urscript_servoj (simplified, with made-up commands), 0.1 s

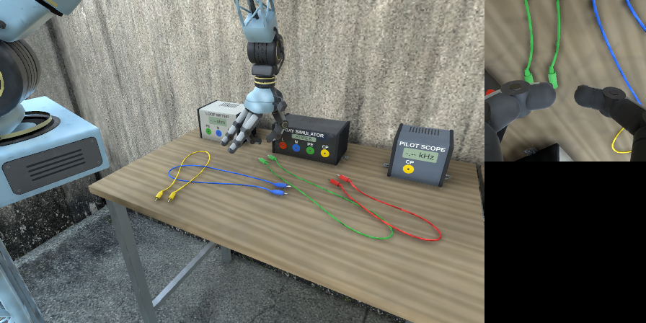R joints 25 44 25 111 -31 34 -141, 662 -55 96, -4 1 -100, -95 31 4, 17, tips 0 -22 158, 30 123 158, 0 19 160, -30 123 158. Torso joints 634. Camera 15 -661 489, 60 66 -46, 72 -69 -5
servoj([0.4420, 0.7760, 0.4416, 1.9337, -0.5454, 0.5966, -2.4617])
rq_move(226)
set_thumb([0.000, -0.022, 0.158])
set_index([0.030, 0.123, 0.158])
set_middle([0.000, 0.019, 0.160])
set_ring([-0.030, 0.123, 0.158])
set_torso([0.634])

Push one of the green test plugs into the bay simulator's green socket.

servoj([0.4176, 0.8218, 0.4353, 1.9054, -0.5796, 0.5868, -2.4826])
set_thumb([0.000, -0.021, 0.158])
set_index([0.030, 0.125, 0.156])
set_middle([0.000, 0.019, 0.161])
set_ring([-0.030, 0.125, 0.156])
